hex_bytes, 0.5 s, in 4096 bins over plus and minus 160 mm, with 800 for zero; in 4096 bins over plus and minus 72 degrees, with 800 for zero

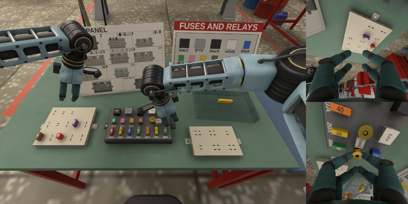R 65 469 294, 29 95 8, -27 0 96, 16, tips 19 -15 130, 19 17 131, -19 7 127, -19 -3 127. L -313 381 338, -47 87 -17, 35 0 -94, 25, tips 19 20 131, 19 -21 131, -19 -21 131, -19 20 131. Base. Head 0 52. Camera 541, 0 78 62, 100 0 0

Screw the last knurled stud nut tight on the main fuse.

8657557E89EF7FDE0DFD7800800800800800800800800800800800800800800800800800800C7D800800800800800800800800800800800800800800800800800
